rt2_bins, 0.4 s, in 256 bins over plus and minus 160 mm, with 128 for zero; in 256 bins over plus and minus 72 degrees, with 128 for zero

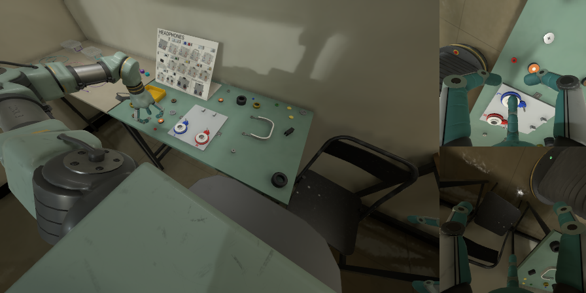R 313 -367 196, 0 0 -100, 0 100 0, 142, tips 0 -82 147, 71 41 147, -71 41 147. L 335 587 87, 0 -1 -100, 43 90 0, 42, tips 0 29 133, 25 -14 132, -25 -14 132. Base. Head 33 55. Camera 83 40 585, 48 31 -82, 54 -84 0

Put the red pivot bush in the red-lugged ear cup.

0 128 128 128 128 128 128 0 128 128 128 128 128 128 128 128 128 125 133 127 128 129 129 180 128 128 128 128 128 128 128 128 128 128 128 128 128 128
